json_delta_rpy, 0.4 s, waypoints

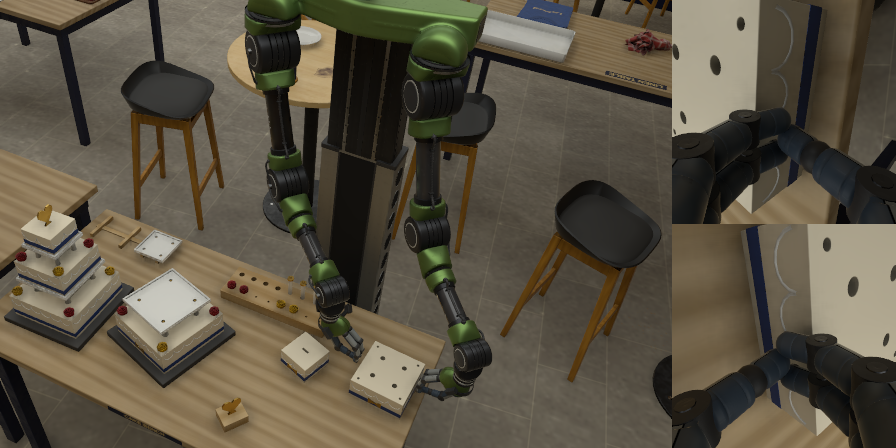R 361 210 791, 5 65 -76, 5 75 65, 0, tips 0 -5 145, 12 4 146, -12 4 146. L 374 423 791, -5 -66 -75, 5 75 -66, 0, tips 0 5 145, 12 -5 146, -12 -4 147. Base. Camera 1471 528 2293, -70 -26 -66, -41 91 7

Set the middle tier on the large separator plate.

{"right": {"position": {"x": -0.1, "y": -0.2, "z": -22.5}, "rotation": {"roll": -0.1, "pitch": 0.0, "yaw": -0.1}, "thumb": {"thumb_x": 0.0, "thumb_y": 1.3, "thumb_z": -0.4}, "index": {"index_x": 0.0, "index_y": -1.4, "index_z": -0.5}, "middle": {"middle_x": 0.0, "middle_y": -1.2, "middle_z": -0.5}}, "left": {"position": {"x": 0.1, "y": 0.1, "z": -22.4}, "rotation": {"roll": 0.2, "pitch": -0.1, "yaw": 0.1}, "thumb": {"thumb_x": 0.0, "thumb_y": -2.3, "thumb_z": -0.7}, "index": {"index_x": 0.0, "index_y": 1.1, "index_z": -0.4}, "middle": {"middle_x": 0.0, "middle_y": 2.2, "middle_z": -0.8}}}
